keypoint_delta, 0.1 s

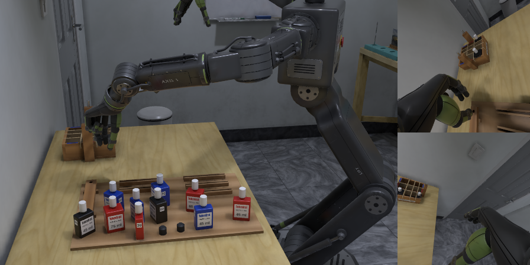R -23 225 1586, 0 100 0, -93 0 36, 96, tips 15 -12 123, 21 106 124, 4 106 125, -13 107 122, -28 104 102. L -247 472 1109, -11 99 -7, 65 2 -76, 24, tips 15 -27 124, 24 -67 126, 6 -66 126, -10 -41 66, -21 -39 60. Base. Camera 611, 0 37 93, 100 0 0

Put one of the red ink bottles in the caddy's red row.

R500500500t500500500 L512502452505499493493500494t500500500i500500500m500500500r500500500l500500500 B500500500
